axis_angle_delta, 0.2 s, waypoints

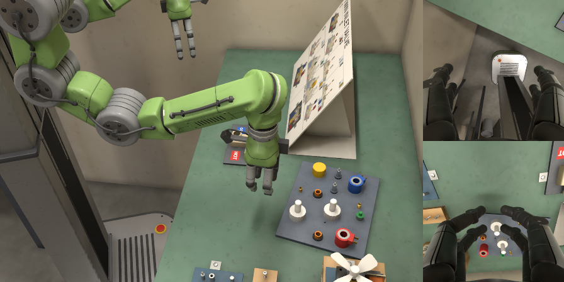R 460 -337 125, 0 0 -100, 44 90 0, 23, tips 18 -19 147, 18 19 147, -18 19 147, -18 -19 147. L 350 204 190, 0 0 -100, 0 -100 0, 126, tips 18 74 147, 18 -74 147, -18 -74 147, -18 74 147. Base. Camera 301 -1000 908, 6 72 -69, 98 -16 -9

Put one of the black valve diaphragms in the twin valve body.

right position: -0.1 0.1 0.1; rotation: -0.58 -0.82 0.02 0.2; gripper: 2.3; thumb: 0.0 0.0 0.0; index: 0.0 0.0 0.0; middle: 0.0 0.0 0.0; ring: 0.0 0.0 0.0
left position: -0.1 0.1 0.0; rotation: -0.68 -0.73 0.00 0.2
base: 4.1 -1.6 2.6
